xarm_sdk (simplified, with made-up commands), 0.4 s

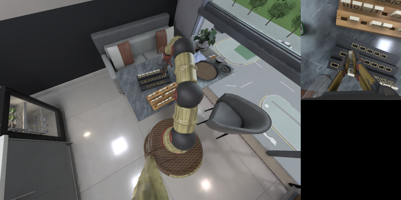R 701 -212 148, -1 0 -100, -41 91 1, 11. Base. Camera 39 169 1017, 41 -14 -90, -31 -95 0
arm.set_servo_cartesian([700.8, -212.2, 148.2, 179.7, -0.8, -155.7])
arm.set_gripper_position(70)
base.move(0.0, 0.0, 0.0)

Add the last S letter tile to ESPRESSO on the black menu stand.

arm.set_servo_cartesian([772.8, -215.2, 146.2, 180.1, -0.7, -104.5])
arm.set_gripper_position(54)
